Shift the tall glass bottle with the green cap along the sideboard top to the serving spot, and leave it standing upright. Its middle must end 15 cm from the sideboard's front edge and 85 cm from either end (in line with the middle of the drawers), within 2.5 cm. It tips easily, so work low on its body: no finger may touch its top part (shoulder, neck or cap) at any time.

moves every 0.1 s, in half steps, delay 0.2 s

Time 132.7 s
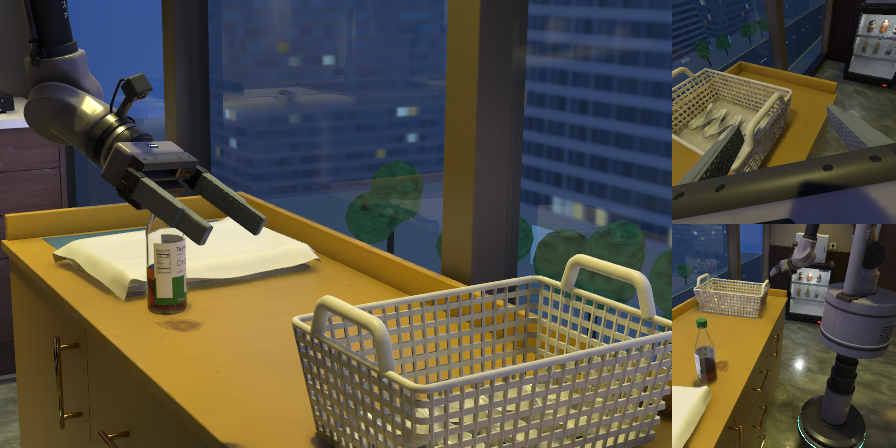C513 R469568555577546457457488410110e401459569

hold
R497506514500496506500
R491514534497490514500
R484522556495484524500
R480530574495476532500
R475534590496470537500
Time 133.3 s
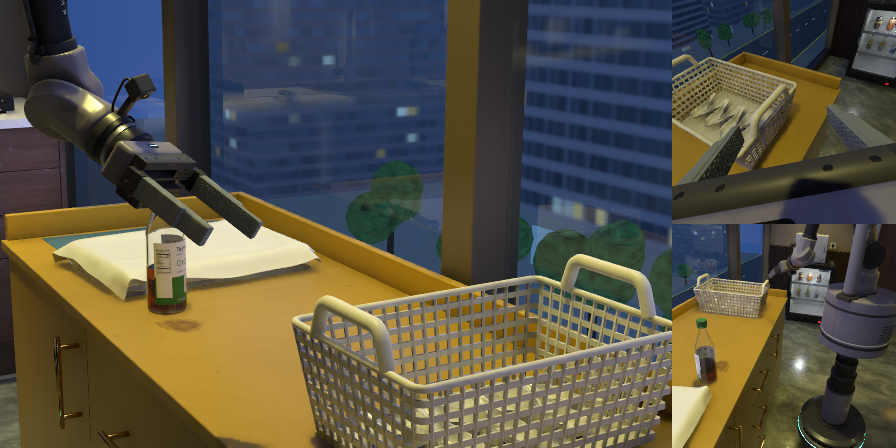C513 R467570560576551460463483409110e400459570

R471536597499466537500
R469538598502462537500
R469538598502458537500
R468538600503456535500
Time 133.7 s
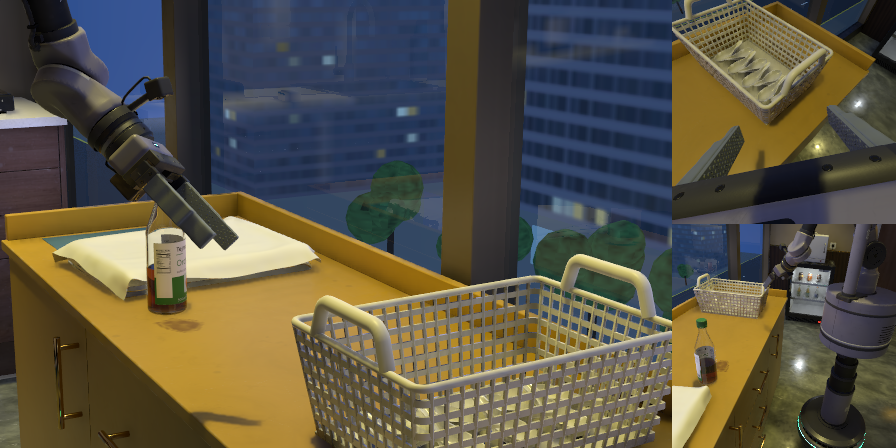C513 R462577580568569475491474404110e395458571

R465538600505456531500
R466536598506454530500
R466536598509452527500
R466536598511452523500
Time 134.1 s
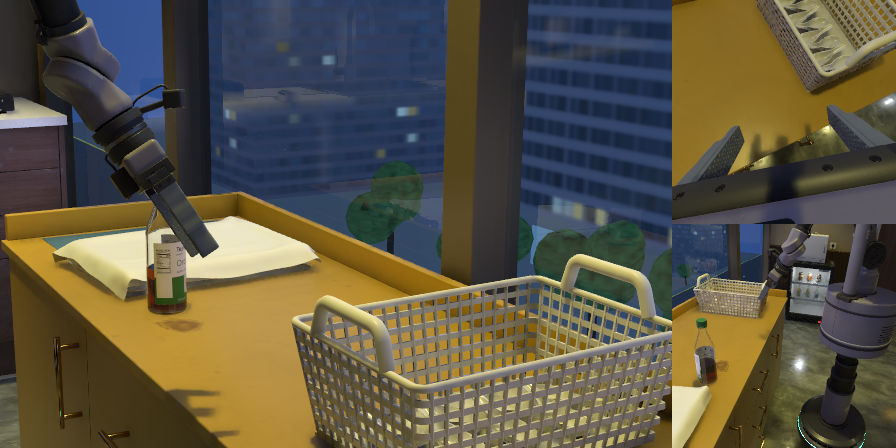C513 R454586602554584495528477407110e394458573

R463536598512452522500
R462536599514452520500
R463536598515452516500
R467530587517456512500
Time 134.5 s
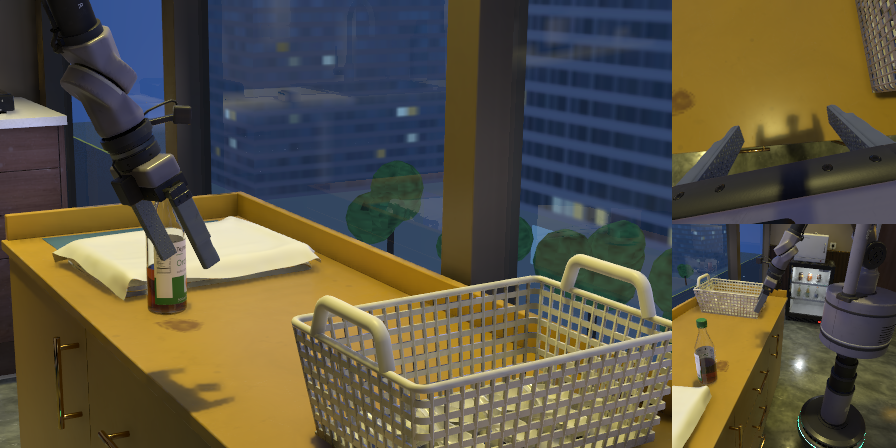C513 R446594623536592517562490422110e397462578

R474522571517464509500
R481518562515470505500
R480520563517472503500
R472526579523466501500
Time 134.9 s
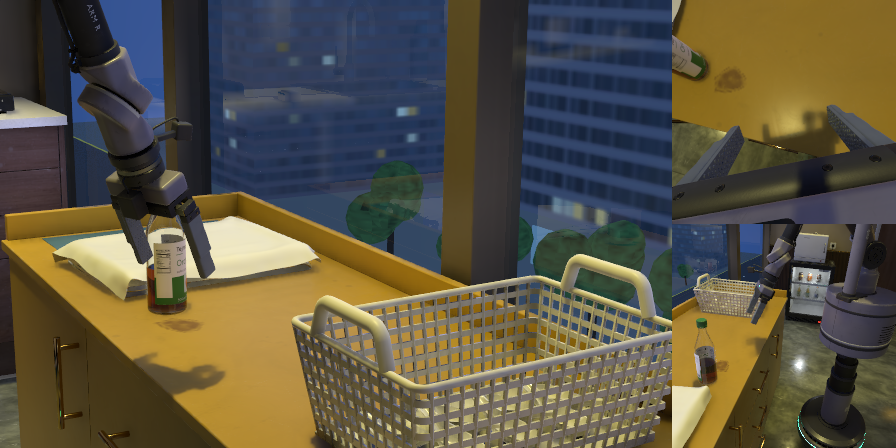C513 R440601641521591535583503444110e402469584

R468530594526460498500
R466534595528460495500
R466532592530462491500
R470528584531466487500
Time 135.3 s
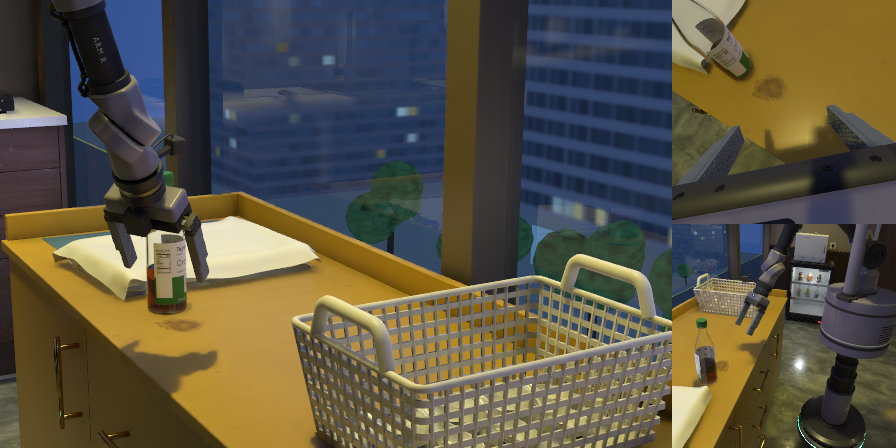C513 R433607659509584553595509470110e405478591

R473526573529474487500
R480520555522482488500
R486512535516488491500
R494506517510494496500
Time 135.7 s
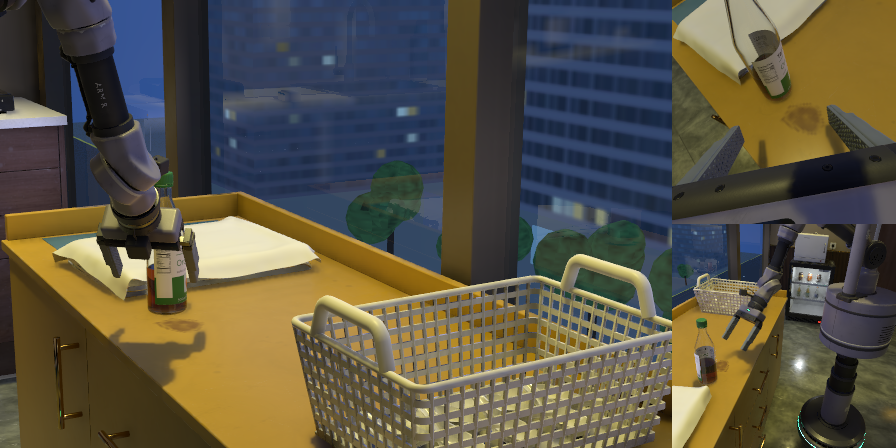C513 R427614677503572570600503493110e407491600

R498502504504498499500
hold
hold
R501510516
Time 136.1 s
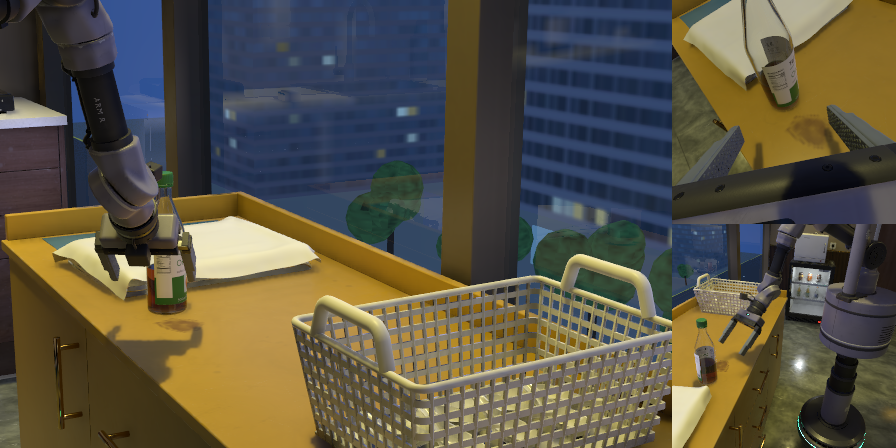C513 R425615680502568574600500498110e407495603

R500520535
R501528554
R503532564
R505536567
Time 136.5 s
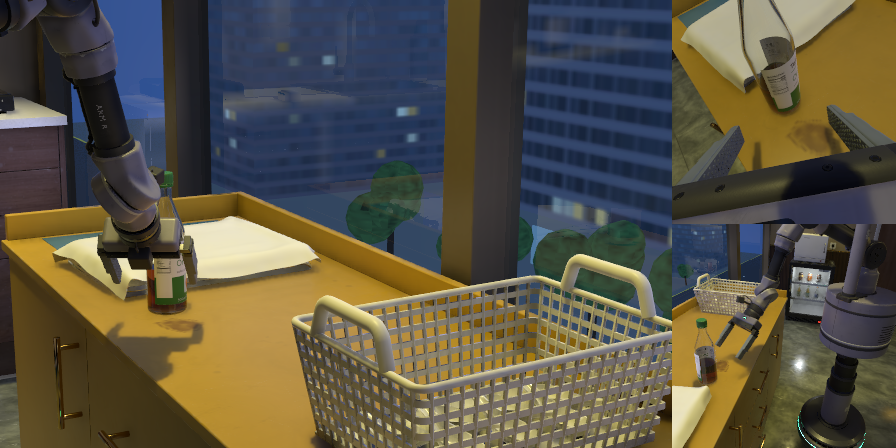C513 R425618686502568574600500498110e407499605

R503536567
R501532559
R503524550
R503518535
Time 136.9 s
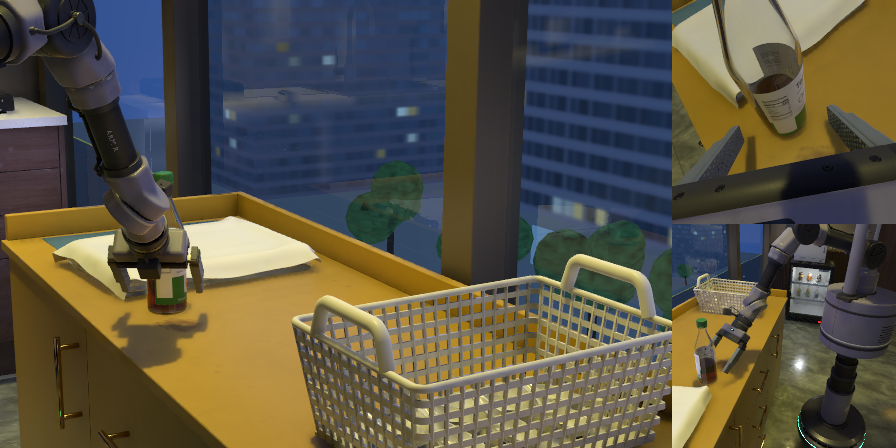C513 R426626700501568573600500498110e405511610

R504512524
R501504513
R500502503
hold
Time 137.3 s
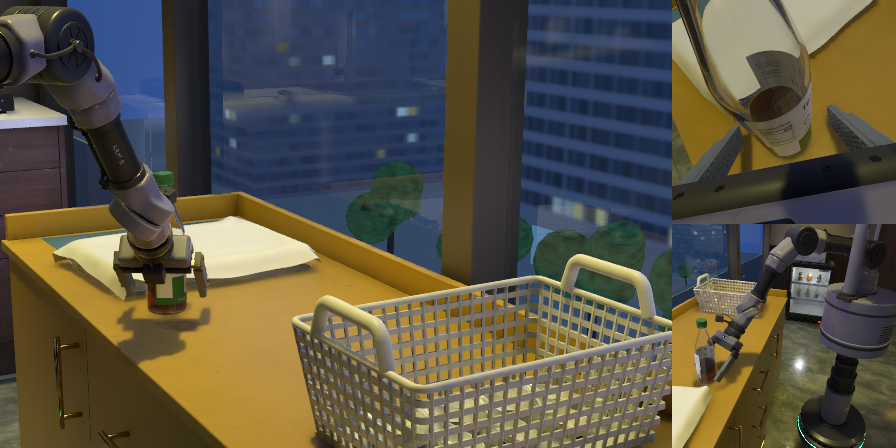C513 R426630707502568573600500498110e404520613

R501500501501500501460
R501500501501500501460
R500500500500500500460
hold
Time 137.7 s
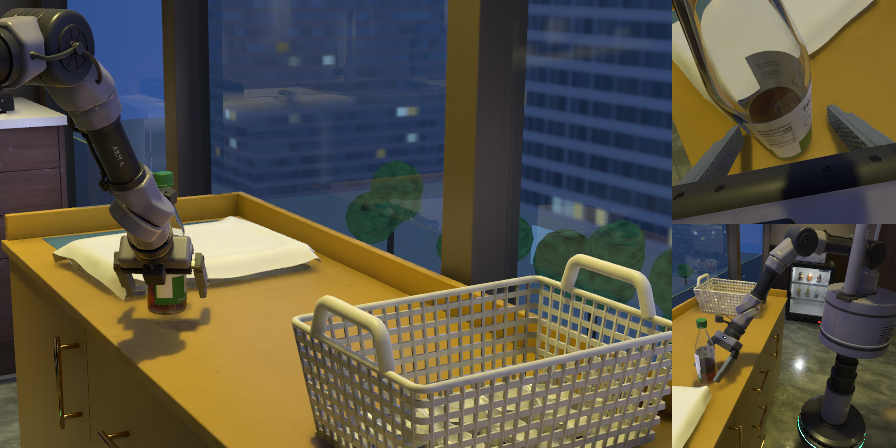C513 R427630708501567574600500498110e404521613

R500500500500500500460
R500500500500500500479
hold
hold
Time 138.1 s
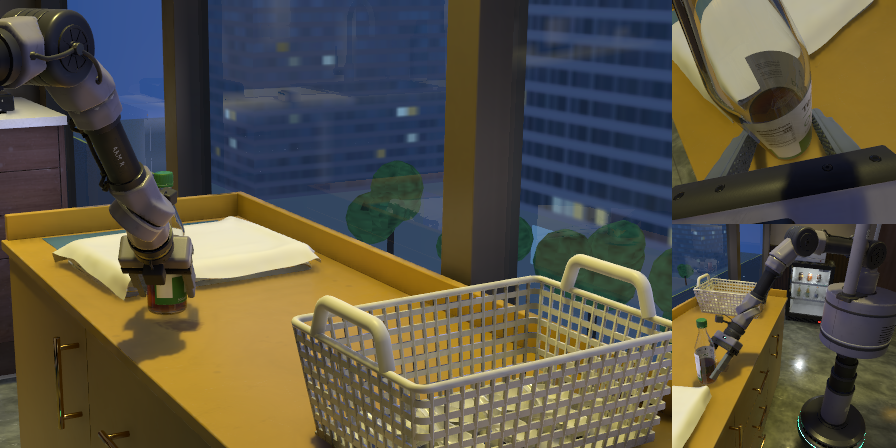C513 R426630708501567574600500498066e404521613

hold
hold
R503500494
R510500488500502500500
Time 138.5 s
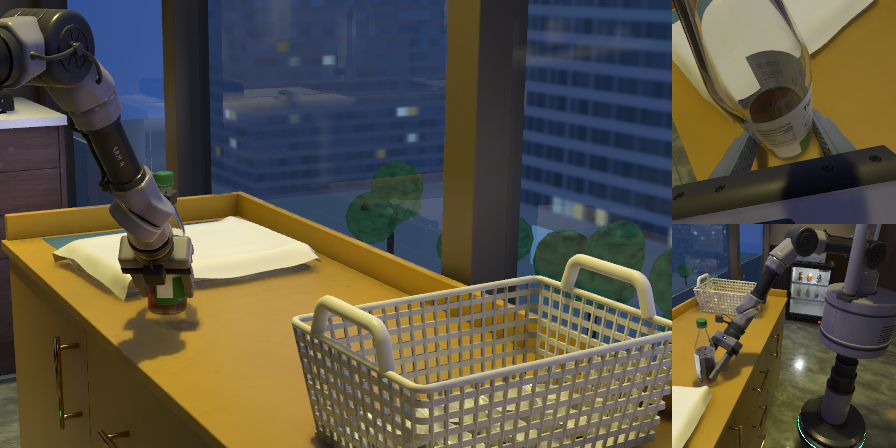C513 R426630708501567574600500498065e404521613

R519502476500504500500
R525502465500506500500
R532502453500506500500
R540502443499508501500
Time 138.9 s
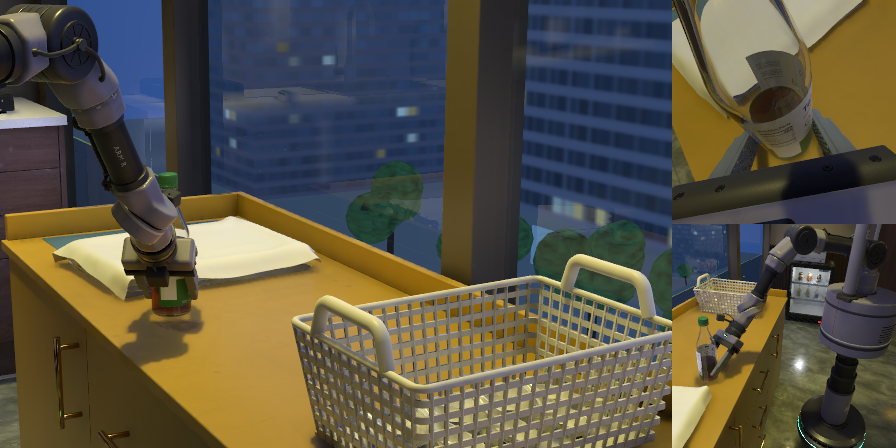C513 R429630704503567574600500496065e405520612

R544502439497510500500
R545502438497510500500
R544502439500510500500
R545502438500510500500
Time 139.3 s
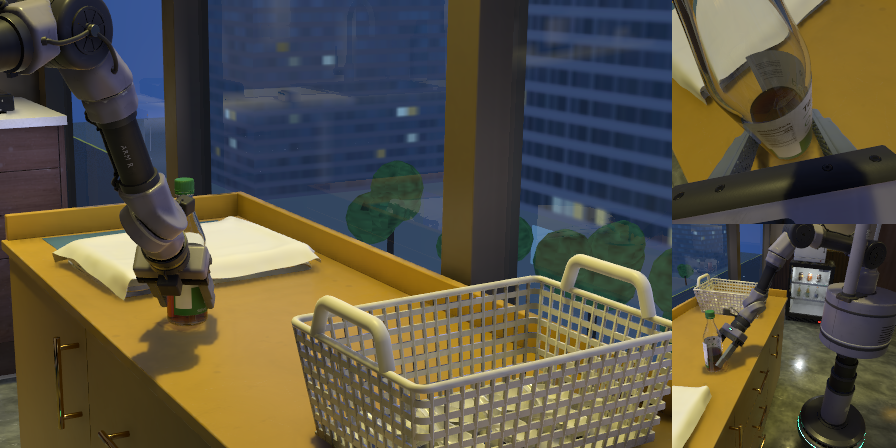C513 R438630691508567573599500489065e411515608

R545502438497510500500
R545502438497510500500
R541502442500510500500
R537502449500508500500
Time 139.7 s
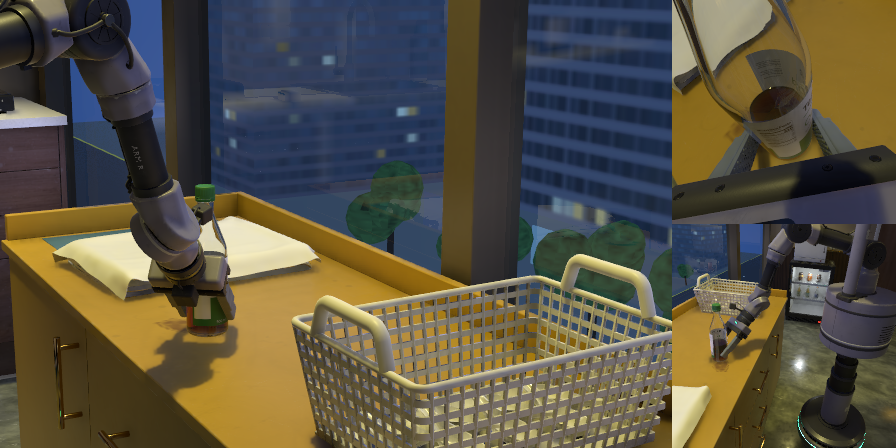C513 R448630677513567573598500482065e417512602

R529502461499506501500
R519500474499504501500
R512500483
hold
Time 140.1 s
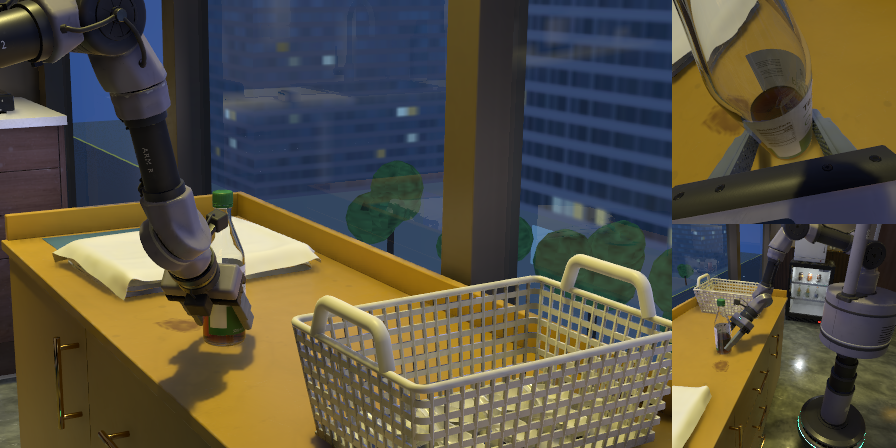C513 R455630667517567572597500476065e423510597

hold
R500500500
hold
R500500500500500500540
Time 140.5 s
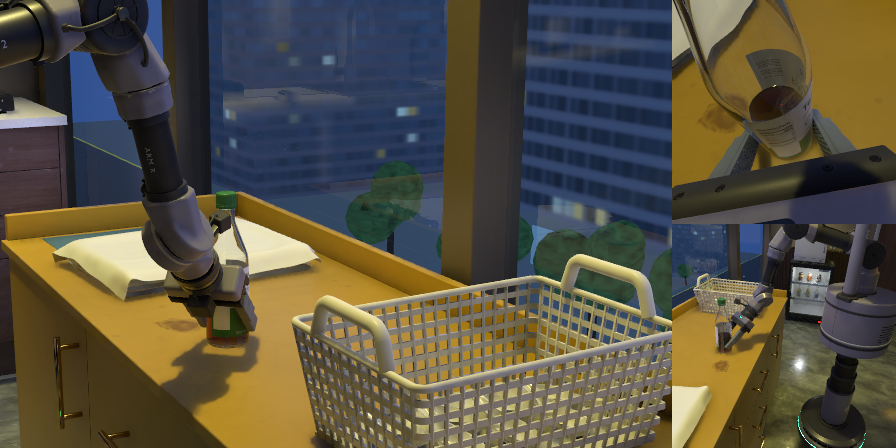C513 R456630666518568572597500476065e424509596

R500500500500500500540
R500500500500502500540
R500500500500502500540
R500500500500500500540
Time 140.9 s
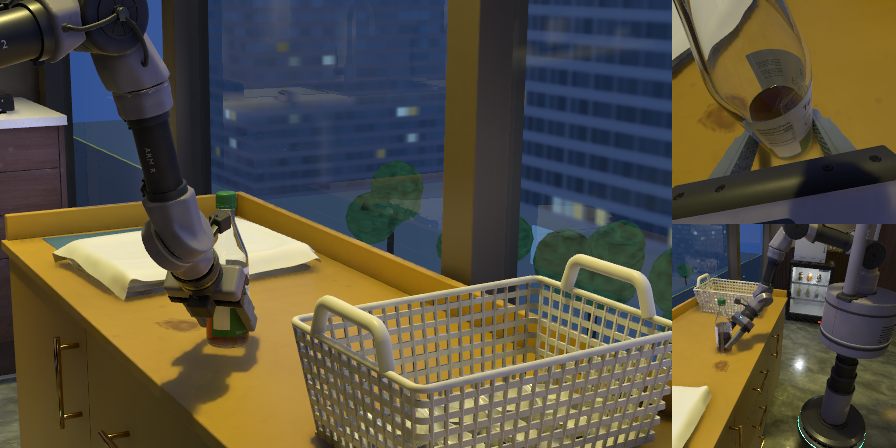C513 R456630666518567572597500476065e424509596

R500500500500500500524
hold
hold
hold
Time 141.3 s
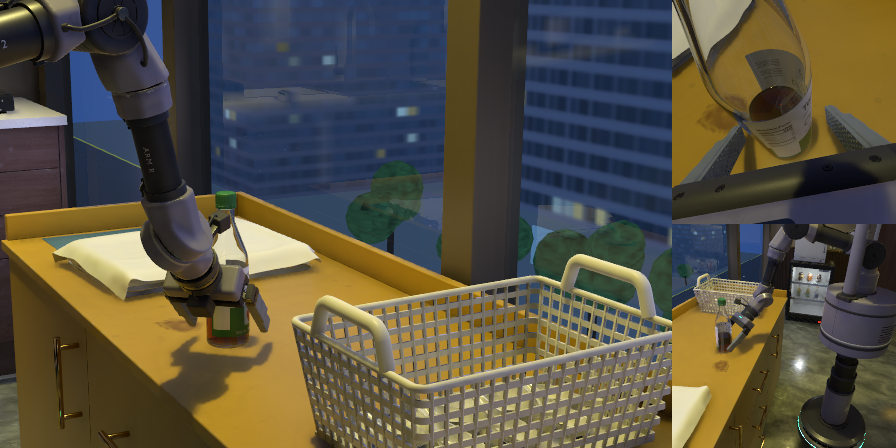C513 R456630666518567571597500475105e424509596

hold
R497494489499498501500
R492482469
R487466449496500501500
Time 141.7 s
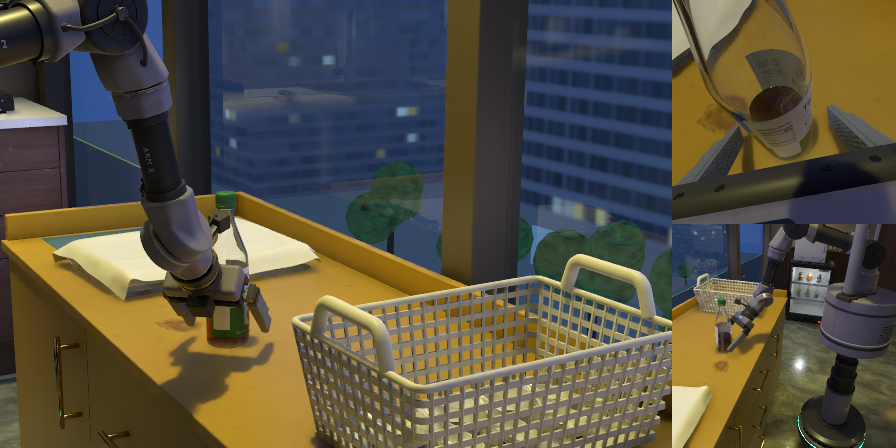C513 R456630665518568571597500475110e424509596

R485452435
R482442432496500501500
R482436432494500503500
R485440443494500503500
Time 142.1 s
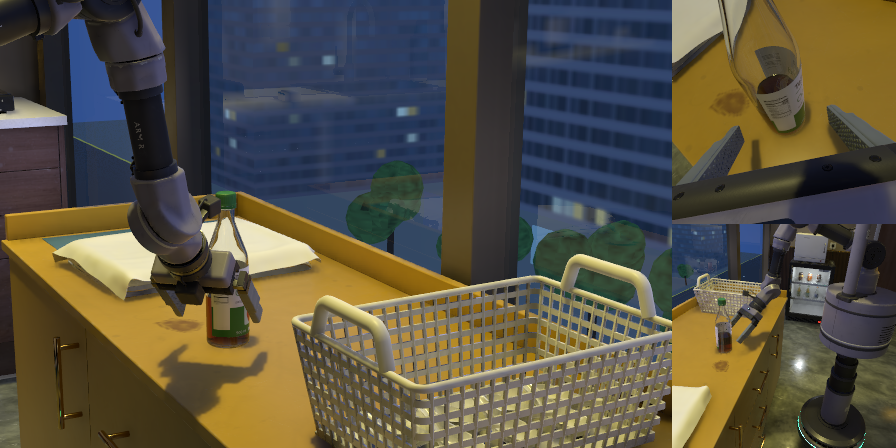C513 R453621653518569570597500475110e424499591

R490450457494500503500
R494466473496498501500
R497486489
hold
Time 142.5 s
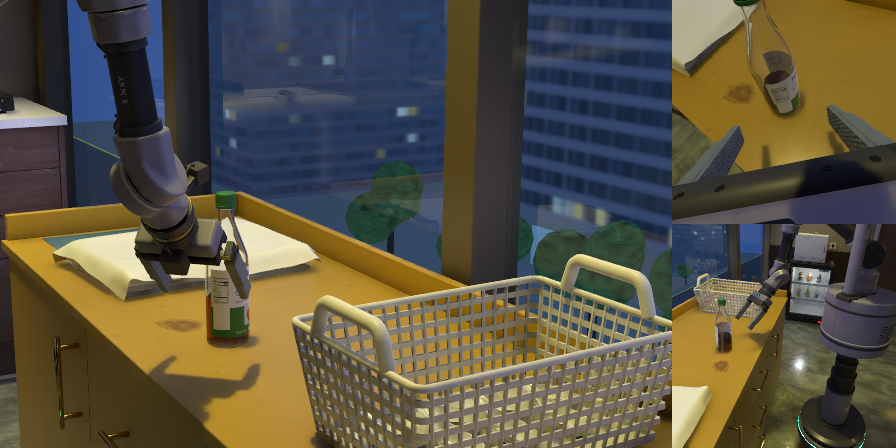C513 R450609642517572567597500475110e422484582

hold
hold
hold
hold
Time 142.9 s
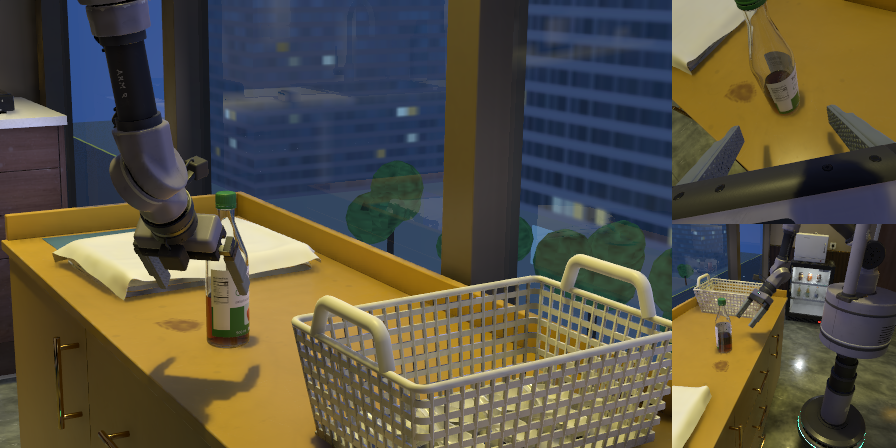C513 R450608641517572567597500476110e421482581

hold
hold
hold
hold
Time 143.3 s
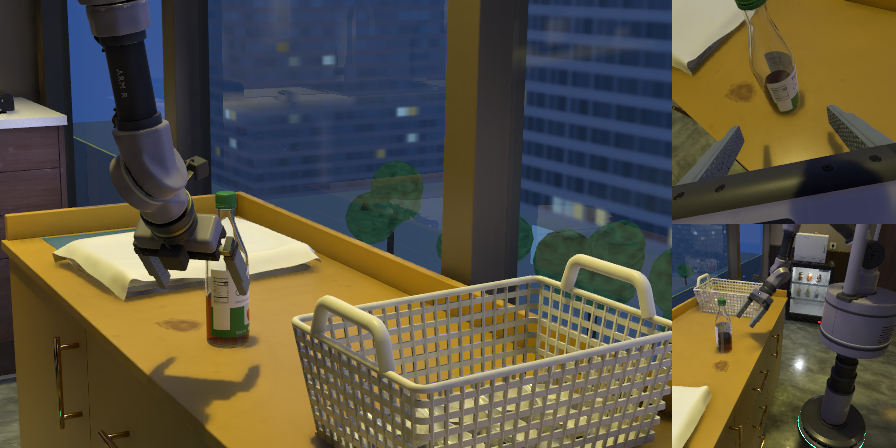C513 R450608641517572567597500476110e421482581

hold
hold
hold
hold
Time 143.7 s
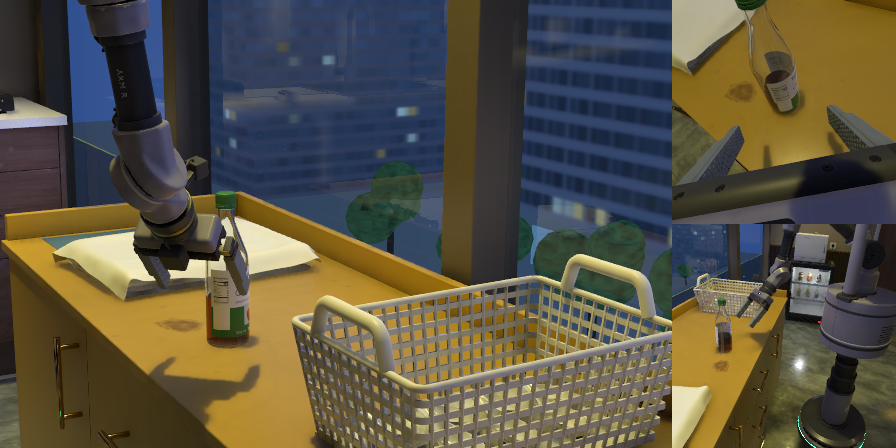C513 R450608641517572567597500476110e421482581

done
